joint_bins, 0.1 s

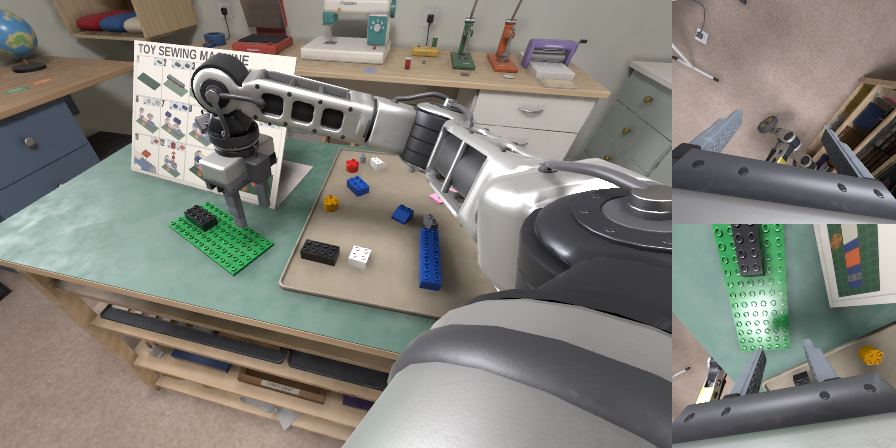R joints 72 48 -63 95 -102 103 28, 478 -255 77, 1 0 -100, 25 -97 0, 52. L joints 96 100 -85 113 -87 100 -120, 300 471 123, 0 0 -100, 72 -69 0, 110. Torso joints 327. Base. Head -47 42. Camera 97 -61 407, 51 -54 -67, -73 -68 0

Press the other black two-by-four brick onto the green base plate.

122 143 131 146 133 125 127 121 128 128 128 128 128 128 128 255 128 128 128 128 128 128
